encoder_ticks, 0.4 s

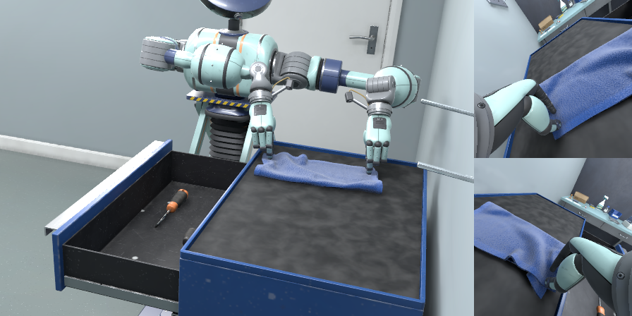R joints 104 -12 -94 81 -114 73 -86, 496 256 184, -2 20 -98, 99 15 1, 6, tips 15 32 124, 15 62 125, 6 44 75, -10 40 66. L joints 137 94 -123 110 74 -70 28, 478 520 181, 1 1 -100, -98 -17 -1, 6, tips 15 -31 124, 15 -62 126, 6 -43 74, -10 -40 66. Torso joints 322. Camera 1979 574 779, -89 -25 -38, -29 96 6
3234,1915,979,2966,755,2877,1071,6,15,32,124,15,62,125,6,44,75,-10,40,66,3611,3115,643,3294,2894,1252,2363,6,15,-31,124,15,-62,126,6,-43,74,-10,-40,66,322

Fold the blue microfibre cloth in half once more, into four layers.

3232,1913,977,2965,753,2876,1073,6,15,31,125,15,62,126,6,44,75,-10,40,66,3609,3117,642,3295,2893,1254,2363,7,15,-31,124,15,-64,126,6,-43,74,-10,-40,67,322
